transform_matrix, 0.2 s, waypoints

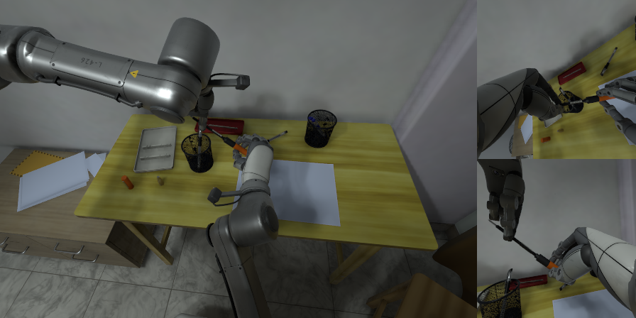R 608 -110 157, 70 50 -51, 71 -43 56, 9, tips 16 33 135, 25 59 135, 5 59 134, -12 69 132. L 604 -22 235, -15 14 -98, -96 -26 11, 0, tips 17 -43 134, 18 -60 135, 7 -49 68, -11 -42 63. Base. Camera 199 -199 627, 61 14 -78, 16 -99 -6
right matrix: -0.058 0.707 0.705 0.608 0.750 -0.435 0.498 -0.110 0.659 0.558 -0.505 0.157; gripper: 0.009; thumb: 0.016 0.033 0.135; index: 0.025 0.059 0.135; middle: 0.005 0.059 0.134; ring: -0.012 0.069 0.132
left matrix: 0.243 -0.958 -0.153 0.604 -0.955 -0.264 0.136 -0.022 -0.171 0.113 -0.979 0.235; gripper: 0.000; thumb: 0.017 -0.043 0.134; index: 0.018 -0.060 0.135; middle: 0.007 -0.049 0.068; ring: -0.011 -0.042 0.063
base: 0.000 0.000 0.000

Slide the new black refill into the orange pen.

right matrix: -0.064 0.715 0.696 0.608 0.753 -0.423 0.503 -0.110 0.654 0.557 -0.512 0.157; gripper: 0.001; thumb: 0.024 0.074 0.115; index: 0.020 0.035 0.123; middle: 0.006 0.046 0.127; ring: -0.012 0.069 0.131
left matrix: 0.243 -0.958 -0.154 0.605 -0.955 -0.264 0.136 -0.035 -0.171 0.114 -0.979 0.222; thumb: 0.015 -0.058 0.129; index: 0.020 -0.046 0.129; middle: 0.007 -0.048 0.068
